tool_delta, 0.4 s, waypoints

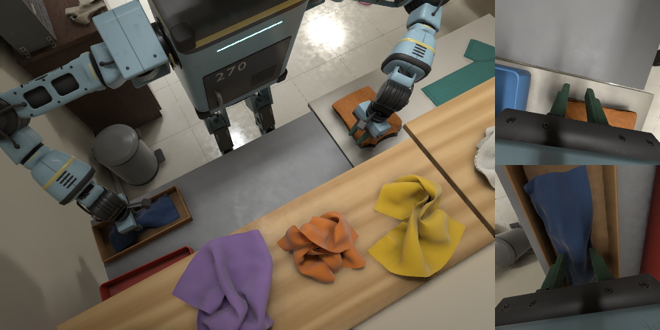R -427 984 205, 0 100 -1, 47 -1 -88, 42. L 312 938 470, -24 97 -11, -47 -1 88, 28. Base. Camera 1045, -5 93 37, 100 6 0

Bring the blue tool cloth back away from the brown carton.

R503515418501476500500 L500500500 B500500500
